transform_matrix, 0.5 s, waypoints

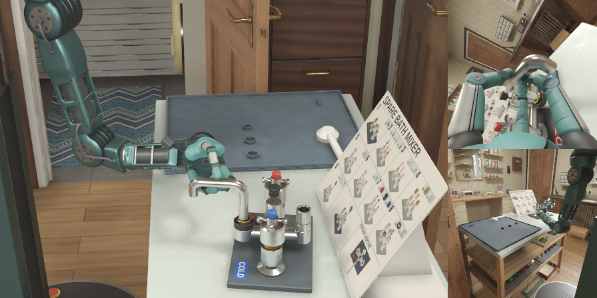R 455 -339 157, 26 -96 -6, -1 6 -100, 10, tips 0 -26 151, 6 3 151, -7 4 146. Base. Camera 468 -1632 956, 0 88 -48, 100 -1 -1
matrix: -0.966 -0.007 0.257 0.455 -0.257 0.063 -0.964 -0.339 -0.009 -0.998 -0.063 0.157; gripper: 0.010; thumb: 0.000 -0.026 0.151; index: 0.006 0.003 0.151; middle: -0.007 0.004 0.146
base: 0.000 0.000 0.000

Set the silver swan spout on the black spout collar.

matrix: -0.966 -0.007 0.257 0.455 -0.257 0.063 -0.964 -0.340 -0.010 -0.998 -0.063 0.148; gripper: 0.000; thumb: -0.001 0.004 0.135; index: -0.005 -0.017 0.139; middle: 0.000 -0.012 0.137
